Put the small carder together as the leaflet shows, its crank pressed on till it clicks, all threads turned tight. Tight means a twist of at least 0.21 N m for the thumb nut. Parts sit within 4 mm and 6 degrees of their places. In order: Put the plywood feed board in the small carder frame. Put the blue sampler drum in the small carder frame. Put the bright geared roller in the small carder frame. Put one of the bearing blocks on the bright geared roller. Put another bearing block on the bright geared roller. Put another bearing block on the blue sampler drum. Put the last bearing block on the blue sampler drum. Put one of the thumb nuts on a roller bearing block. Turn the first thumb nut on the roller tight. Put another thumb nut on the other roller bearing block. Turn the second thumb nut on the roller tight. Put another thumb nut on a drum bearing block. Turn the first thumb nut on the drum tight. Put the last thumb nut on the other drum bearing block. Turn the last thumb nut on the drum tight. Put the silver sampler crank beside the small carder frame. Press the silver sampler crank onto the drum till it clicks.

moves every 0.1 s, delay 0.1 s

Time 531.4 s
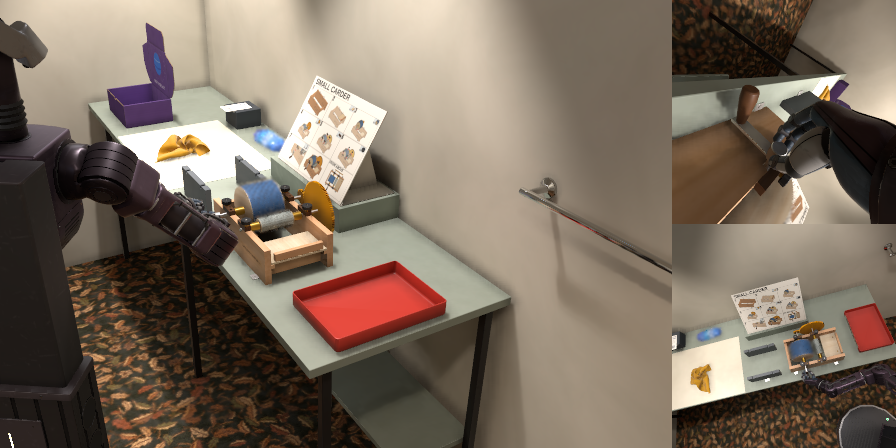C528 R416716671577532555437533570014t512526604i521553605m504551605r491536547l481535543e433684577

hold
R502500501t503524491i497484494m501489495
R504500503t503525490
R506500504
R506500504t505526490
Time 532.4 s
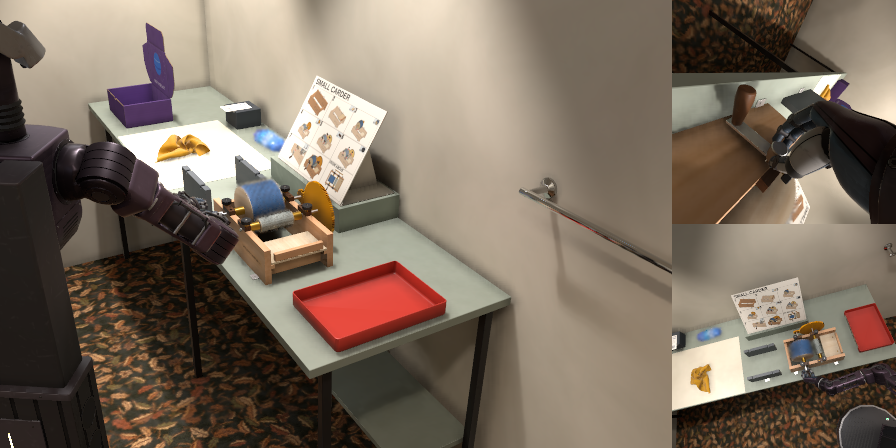C528 R418716672577533555436533569013t511526605i522552605m506551605r491536547l481535543e434683578

R501501501
R498501499t506526489i496484493
R496501498
R496500498
hold
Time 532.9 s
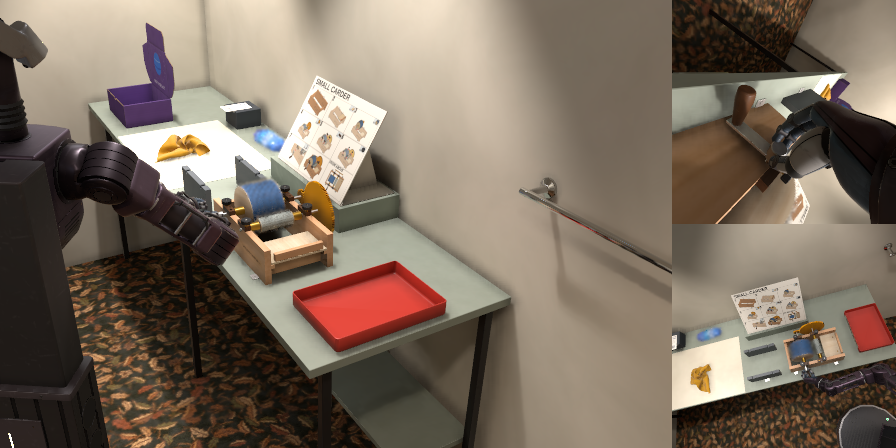C528 R418716672577532554437533570013t512526604i522552605m506552606r491536547l481535543e434683577

hold
R498501499502500502500t507526489i495484493m498488494
R499501499505499504500
R500501499507499505500
R500501500507499504500
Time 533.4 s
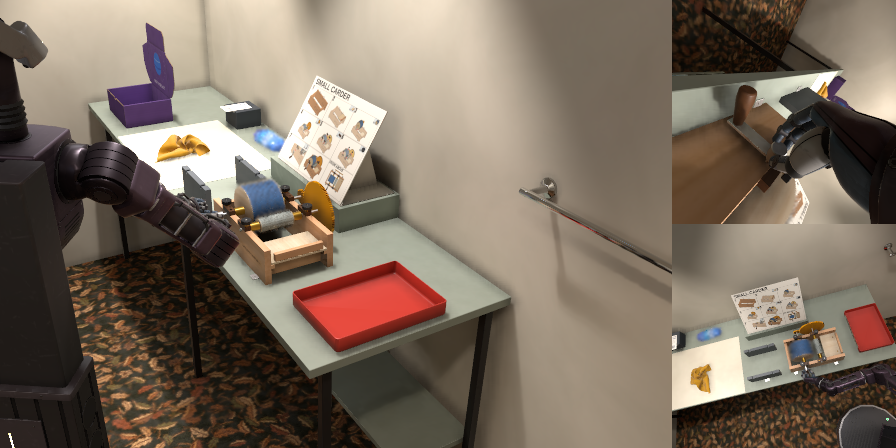C528 R418716672576532557435527571013t512526605i521552605m505551605r491536547l481535543e434684576

R499501500505500503500
hold
hold
hold
R499500500496500498500
R499500501493500496500
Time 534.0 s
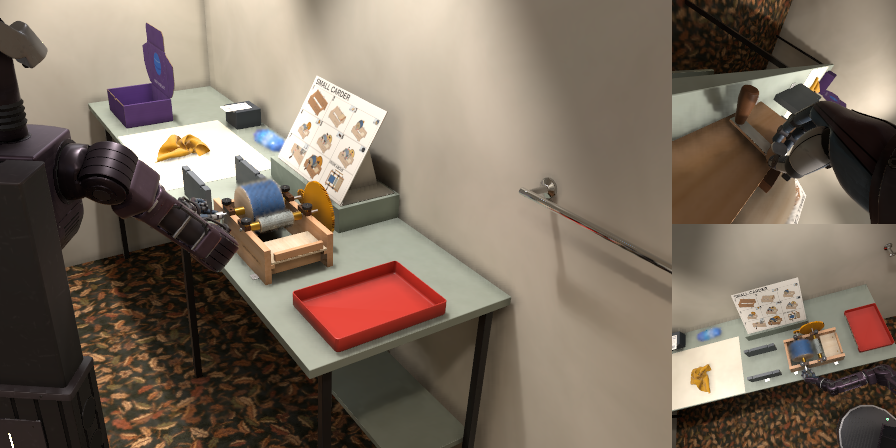C528 R418716672575531558435522573013t513526605i521552605m504551605r491536547l481535543e434685575

R499500501494500496500
hold
hold
R499501500496499498500t505525490i496485494m500491496
R499500500493500496500t505522492m500492497
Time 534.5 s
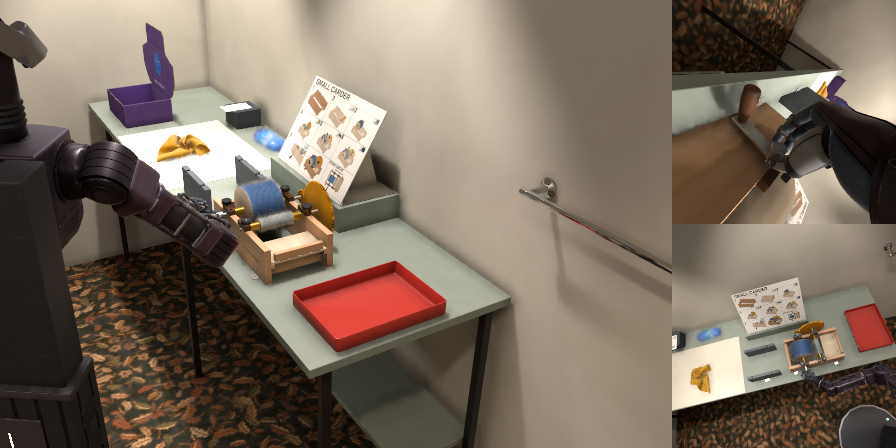C528 R418716672577532555436530571013t514526605i521552605m504550605r491536547l481535543e434683577

R499500500494500497500t504520493i497487495m501493497
Rt504519493i498488495
Rt502518494i498489496m501495498
hold
Rt501517494m500496498
Rt501509498i499494498m500498499
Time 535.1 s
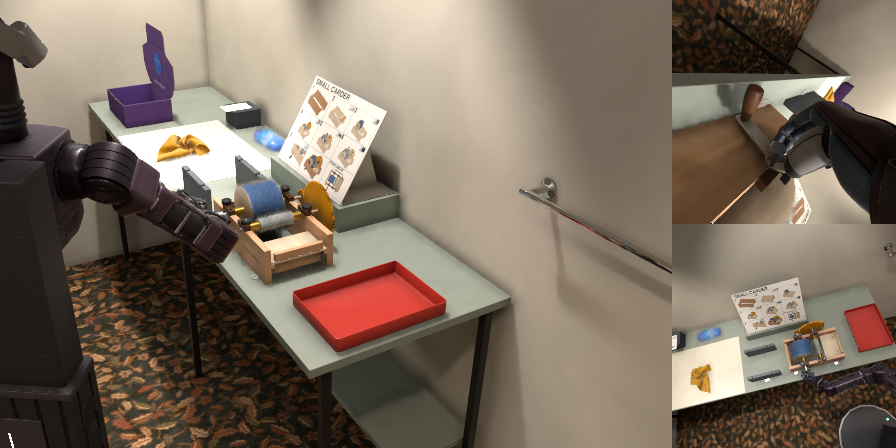C528 R418716672578533554437537569014t515525605i519553605m505550605r491536547l481535543e434682578

Rt501500500i501500500m500499500
Rt501498500i500502500m500502500
Rt501496500i500504500m500504500
Rt500490499i500511500m500513500r500500501l500500501
Rt499486499i500516500m500519499r500498505l500498504
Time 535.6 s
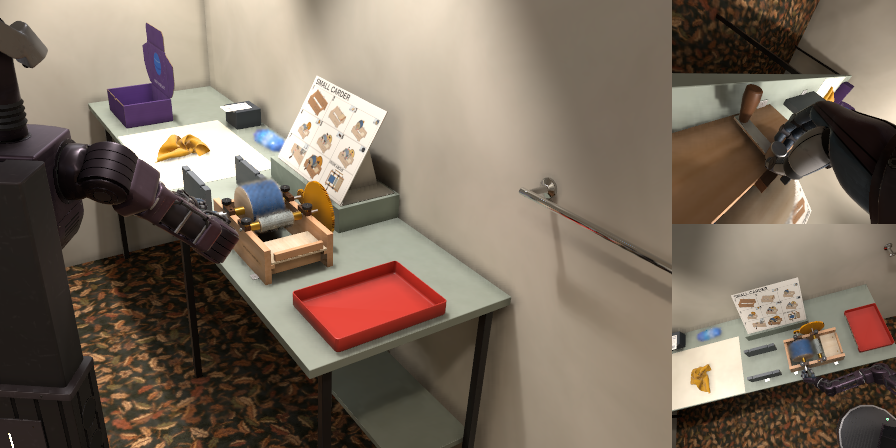C528 R418716672578533554437537569024t515520605i520558605m505555605r491536547l481536543e434683578

R499500500t498490499i500510500r500499503l500499503
Rt498495500m500507500r500498505l501498504
Rm500500501r500499504l500500502
hold
R498499498l500500501
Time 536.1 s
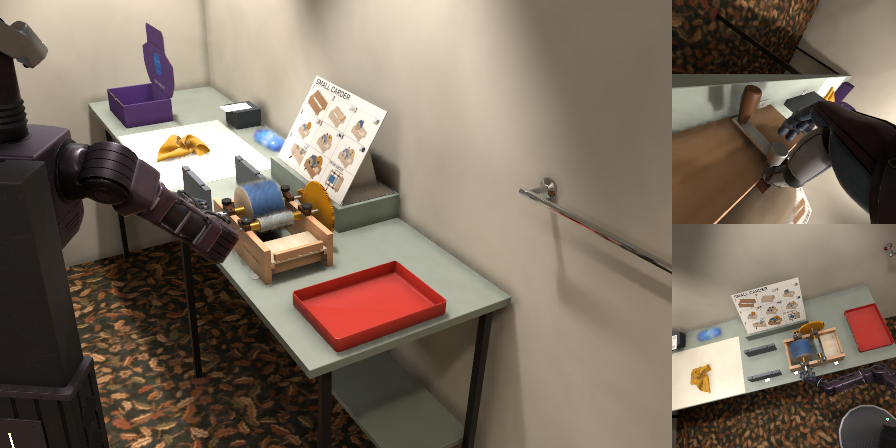C528 R418716672578533554437537569045t513510604i520568605m505568605r491534554l481534548e434683578

R495499497t500501500r500500502l501500501
R491499494e500500500
R485499492l501500501
R481494488
R478484484
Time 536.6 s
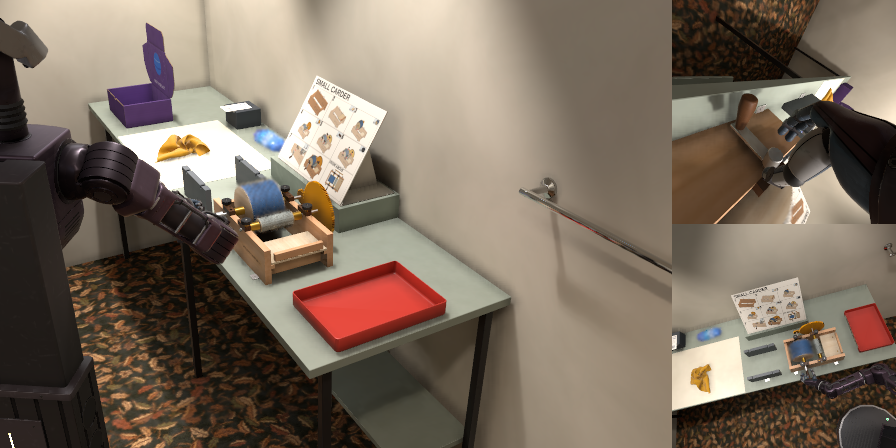C528 R413716669578533554437537569044t513511605i520568605m505568605r491534556l482534549e433683578

R480471480l500499501
R484461475
R489465474
R492479477
R495493485
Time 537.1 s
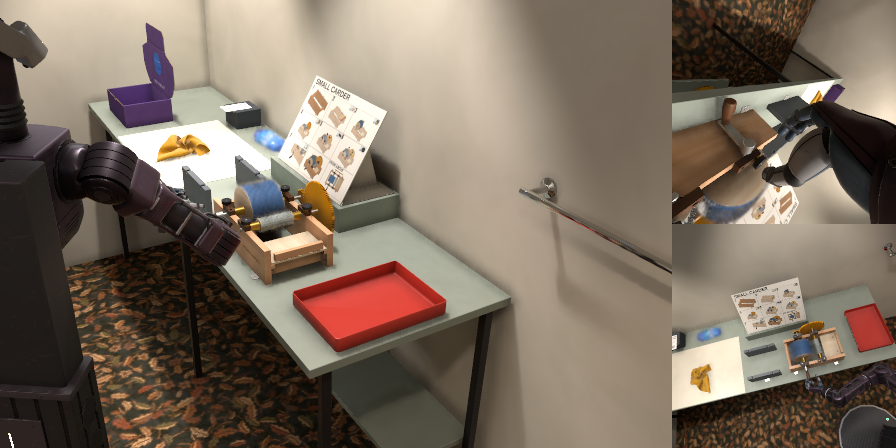C528 R406702658577533554437536568044t513511605i520568605m505568605r491534556l482533550e435683576

R497499493
hold
hold
hold
hold
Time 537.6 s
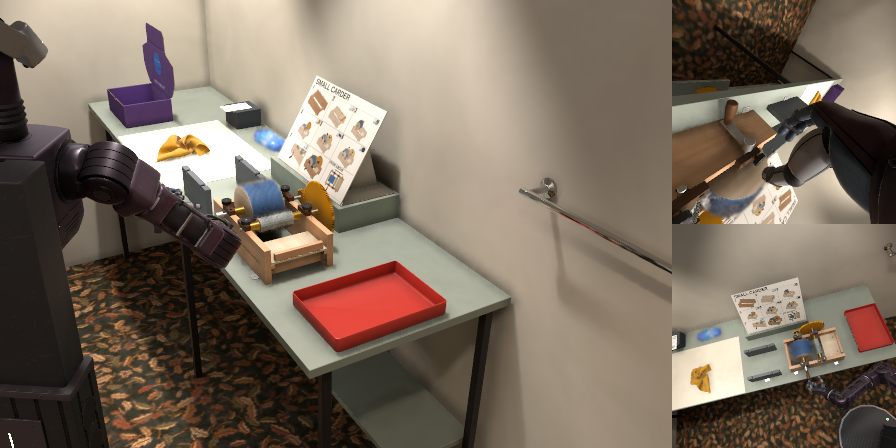C528 R405701656578533554437537569044t513511605i520568605m505568605r491534556l482533550e436684575

hold
hold
hold
hold
hold
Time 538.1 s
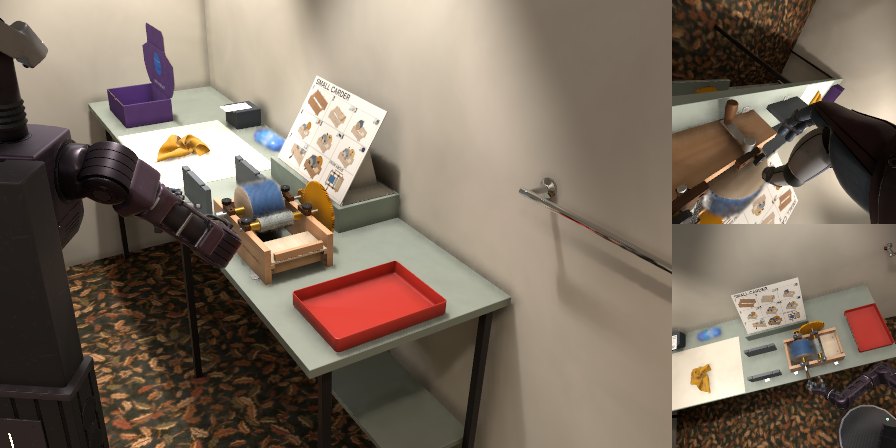C528 R405701656578533554437537569044t513511605i520568605m505568605r491534556l482533550e436684575

done
